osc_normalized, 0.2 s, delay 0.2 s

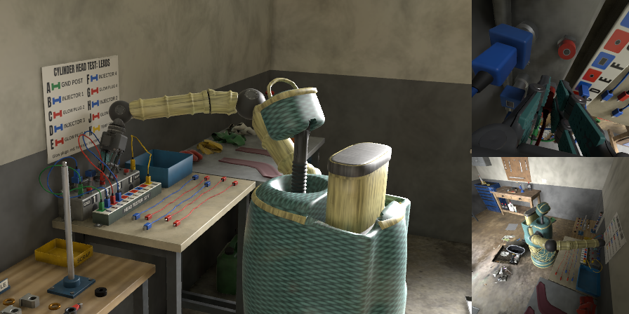R 817 12 923, -7 45 -89, -98 -20 -2, 13. Base. Camera -654 1433 1561, 52 -81 -27, -84 -55 2

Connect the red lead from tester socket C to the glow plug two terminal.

[0.003, 0.002, -0.013, 0.004, -0.011, -0.004, 1.00, 0.000, 0.000, 0.000]
